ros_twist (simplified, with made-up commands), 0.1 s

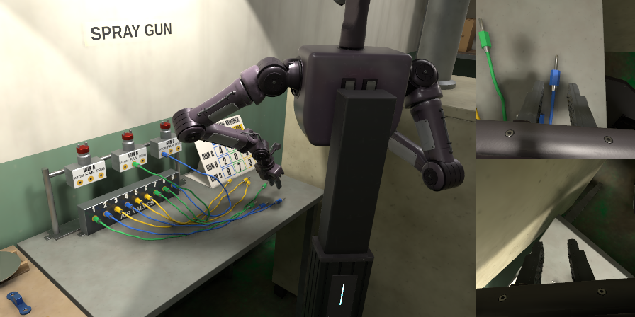R 355 -173 215, 45 6 -89, -89 12 -44, 28. L 347 135 99, 32 -38 -87, -76 -65 1, 28. Base. Camera -1105 417 846, 91 -8 -40, -7 -100 3

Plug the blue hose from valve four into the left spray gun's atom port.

right_twist: {linear: {x: 0.000, y: 0.000, z: 0.000}, angular: {x: 0.00, y: 0.00, z: 0.00}}
right_gripper: {position: 0.028}
left_twist: {linear: {x: 0.000, y: -0.003, z: -0.119}, angular: {x: -0.01, y: -0.04, z: -0.04}}
left_gripper: {position: 0.028}
cmd_vel: {linear: {x: 0.000, y: 0.000}, angular: {z: 0.00}}
